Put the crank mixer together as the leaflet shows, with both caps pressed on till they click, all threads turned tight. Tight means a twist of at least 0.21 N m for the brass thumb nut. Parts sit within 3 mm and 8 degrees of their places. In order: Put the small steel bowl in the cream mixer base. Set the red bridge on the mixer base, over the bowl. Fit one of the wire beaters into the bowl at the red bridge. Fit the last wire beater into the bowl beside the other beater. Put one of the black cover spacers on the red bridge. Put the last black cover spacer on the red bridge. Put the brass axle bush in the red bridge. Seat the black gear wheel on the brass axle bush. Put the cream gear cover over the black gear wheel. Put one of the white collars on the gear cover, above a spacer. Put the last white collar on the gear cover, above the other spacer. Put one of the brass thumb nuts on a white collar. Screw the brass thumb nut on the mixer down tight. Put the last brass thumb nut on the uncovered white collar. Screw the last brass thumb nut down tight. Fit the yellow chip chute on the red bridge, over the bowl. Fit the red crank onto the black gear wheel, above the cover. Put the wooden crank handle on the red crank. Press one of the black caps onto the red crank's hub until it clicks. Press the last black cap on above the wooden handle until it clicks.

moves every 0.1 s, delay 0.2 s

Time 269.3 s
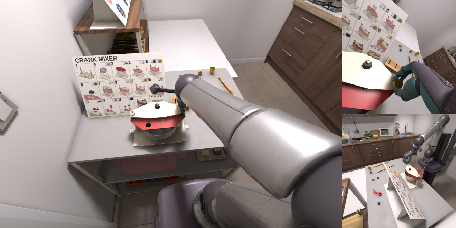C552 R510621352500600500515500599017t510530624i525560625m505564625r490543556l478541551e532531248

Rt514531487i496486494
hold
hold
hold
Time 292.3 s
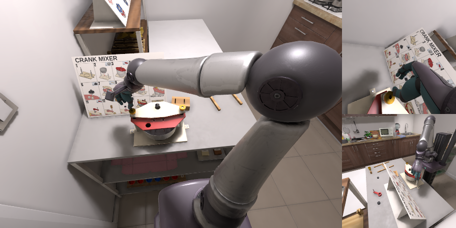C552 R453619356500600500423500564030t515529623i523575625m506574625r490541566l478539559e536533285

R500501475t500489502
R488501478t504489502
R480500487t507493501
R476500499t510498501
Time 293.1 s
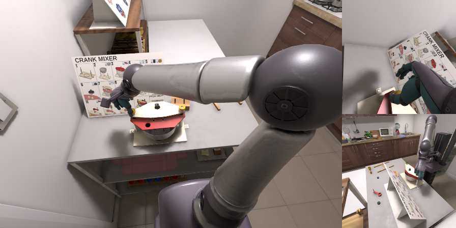C552 R450620350500600500423500564051t518509625i523575625m506574625r490541566l478539559e535532282

R523500512t495510499
R528500501t489505500
R524502488t487497501
R515502478t488489503
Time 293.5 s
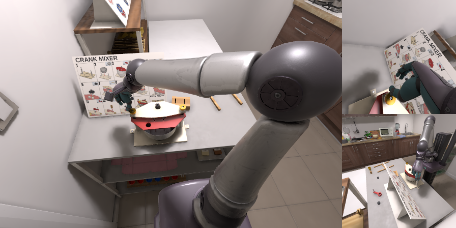C552 R453619356500600500424500565030t526530622i523575625m506574625r490541566l478539559e537533286

R507503476t491482503
Rt497478504
Rt503480503
R500500494t507488501
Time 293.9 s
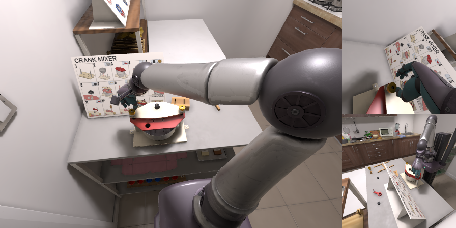C552 R457619351500600500424500564033t505527623i523575625m506574625r490541566l478539559e537532278

R501500498t506499500
Rt505505500
Rt503507500
R503499497
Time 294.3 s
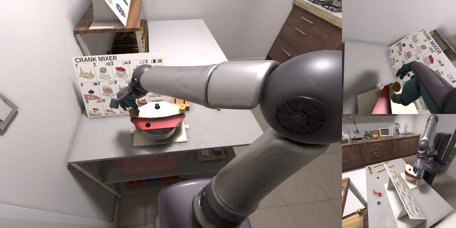C552 R457620349500600500423500564047t513513624i523575625m506574625r490541566l478539559e537531277

R506500495
R507500494t501503500
R506500495t500501500
hold
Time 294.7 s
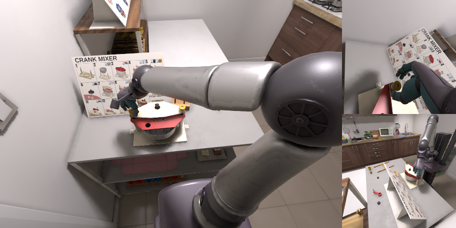C552 R457620348500600500423500564041t515518625i523575625m506574625r490541566l478539559e537531276

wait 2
Rt500501500i500499500m500499500
Rt500505500i500495500m500495500
hold
Rt500505500i500495500m500495500
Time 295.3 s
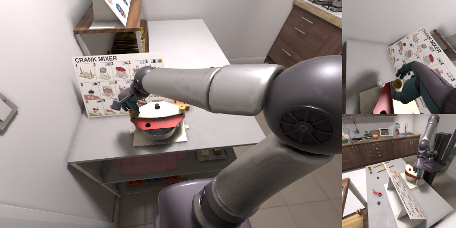C552 R458620348500600500423500564040t515519625i523574625m506574625r490541566l478539559e536531274

Rt500505500i500495500m500495500
Rt500505500i500495500m500495500
Rt500505500i500495500m500495500
Rt500500499i500495500m500495500
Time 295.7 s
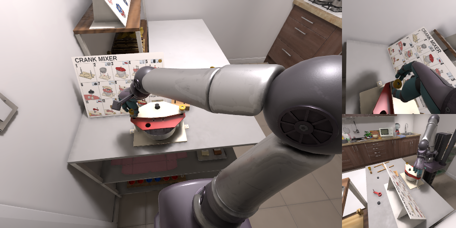C552 R458620348500600500423500564029t515525625i523568625m506568625r490541566l478539559e536531274

Ri500495500m500495500
Rt500503500i500499500m500499500
Rt501516496i499495498m500495497r500500499l500500499
Rt503528492i498490496m499490495r500500497l501500497
Rt504533487i498486494m499486493
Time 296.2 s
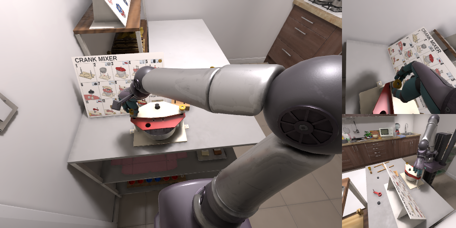C552 R458620348500600500423500564023t515526625i524563626m507563626r490541566l478539559e537531274

Ri498485495r500500497
Rm499485494r500500497l501500498
Rl500500498
Rr500500497l500500498
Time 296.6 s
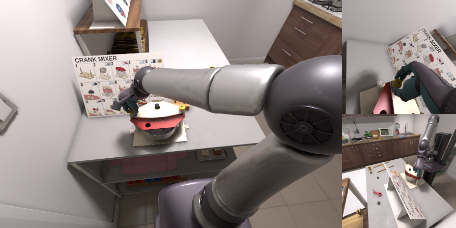C552 R459620348500600500423500564019t514529624i524563625m506563625r490541562l479539557e536531274

Rr500500497l500500498
hold
Rr500501498l500501498
R501499500500504500500
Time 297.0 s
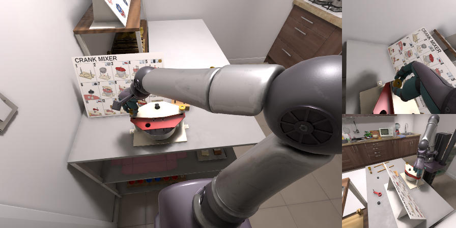C552 R458620348500600500423500564019t514529624i524563625m505562625r490540559l479540554e536531274

R501499500500511500500
R501499499500517500500i498484494r499501499l500501499
R500499499500520500500
R500499499500522501500
R500499499500522501500r500501499l500501499
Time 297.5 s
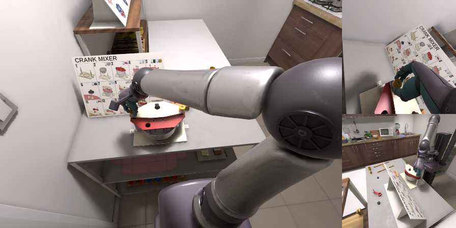C552 R459620348500600500429500570018t515529624i524563625m505562625r490541557l478541552e535531272

R500499499500522500500
R500499500500522500500
R500499500500523500500
R501499500500523500500
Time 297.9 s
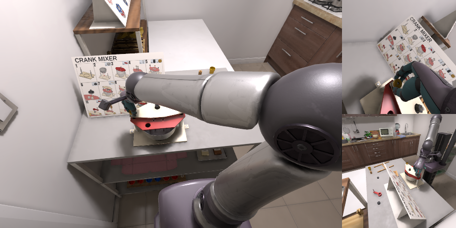C552 R458620348499600500447500585018t514529624i525562625m505562625r490542556l478542551e533530270

R501499500501523500500
R500499500501523500500
R500499500501523500500
R500499500500523500500
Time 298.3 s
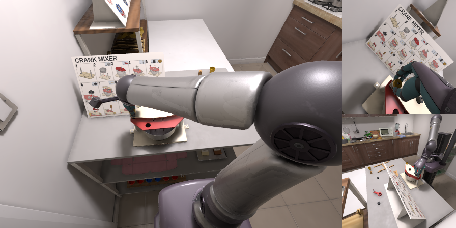C552 R458620348499600499469500595018t514529624i525562625m505562625r490543556l478542551e532530271

R500499500500522500500
R500499500500522500500
R501499500500522500500t507531488i496484494
R501499500500523500500
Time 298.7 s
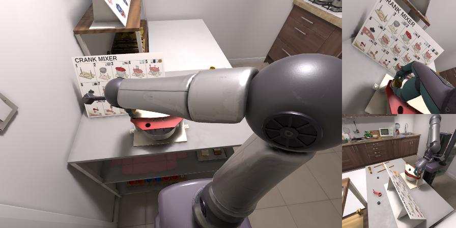C552 R458620348499600500493500600018t514529624i525562625m505562625r490543556l478542551e530531275

R501499500500523500500
R500499500500523500500
R500499500500522500500
R500499500500522499500e488506523
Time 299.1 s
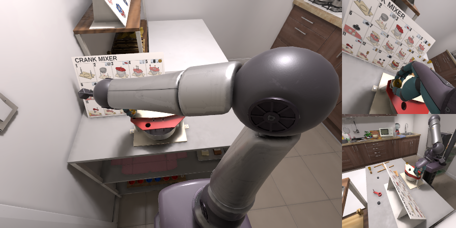C552 R459620348499600500516500599019t515529624i523563625m505562625r490543556l478542551e528532280

R500499500500522499500
R500499500500523500500
R500499500500523500500t504531488m501487494
R501499500500523500500
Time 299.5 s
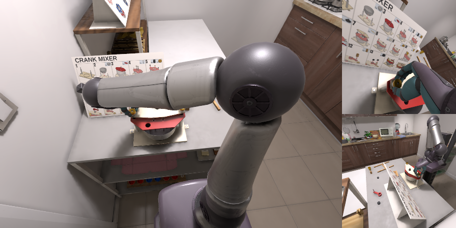C552 R459620348500600500539500592019t516529624i523563625m505562625r490543556l478542551e524534287

R501499500499522500500
R500499500499522500500
R500499500499522500500
R500499500500523500500
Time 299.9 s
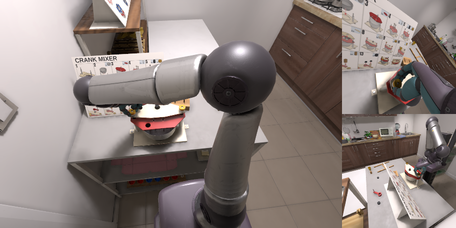C552 R459620348500600500560500580019t515529624i523563625m507562625r490543556l478542551e520536292

R501499500500523500500
R501499500500523500500
R501499500500522500500
R501499500500522500500e488510515
